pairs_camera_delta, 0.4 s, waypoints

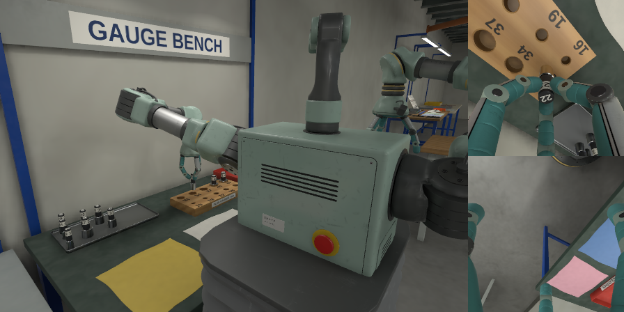R 467 -34 853, 0 97 26, -75 -17 63, 142, tips 0 -82 147, 71 41 147, -71 41 147. L -168 81 1136, 0 97 26, 56 21 -80, 12, tips 0 14 146, 12 -7 147, -13 -7 146. Base. Camera 1372, 0 -97 -26

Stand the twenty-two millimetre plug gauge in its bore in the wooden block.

R: position x=+0 y=+0 z=+0 | L: position x=+81 y=-6 z=+54 rotation rx=+0.2 ry=+0.0 rz=-0.2 grip=-12 thumb thumb_x=+0 thumb_y=-11 thumb_z=-6 index index_x=-15 index_y=+9 index_z=-9 middle middle_x=+14 middle_y=+8 middle_z=-8 | base forward=+0 left=+0 turn_left=+0.0
